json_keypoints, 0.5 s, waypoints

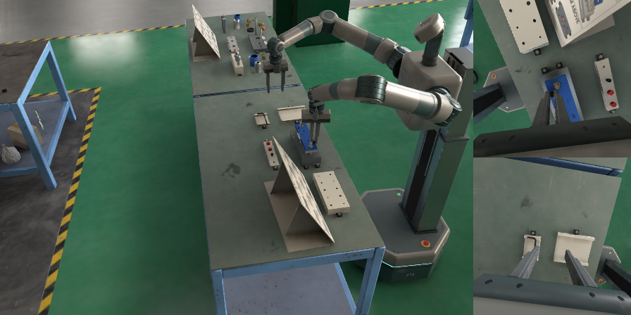R 690 -359 163, 0 0 -100, -100 -5 0, 67. L 569 66 115, 0 0 -100, 99 -14 0, 11. Base. Camera 1010 1671 1360, -3 -78 -63, -100 8 -5
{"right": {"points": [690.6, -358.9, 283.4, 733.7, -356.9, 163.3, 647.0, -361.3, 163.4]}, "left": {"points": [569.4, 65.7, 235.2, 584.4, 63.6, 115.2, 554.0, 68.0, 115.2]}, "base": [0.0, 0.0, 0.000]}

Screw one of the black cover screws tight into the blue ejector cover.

{"right": {"points": [690.7, -358.6, 283.3, 733.8, -356.9, 163.2, 647.1, -361.2, 163.4]}, "left": {"points": [569.6, 65.2, 234.4, 573.7, 56.4, 114.4, 565.4, 74.6, 114.4]}, "base": [0.0, -0.1, 0.000]}
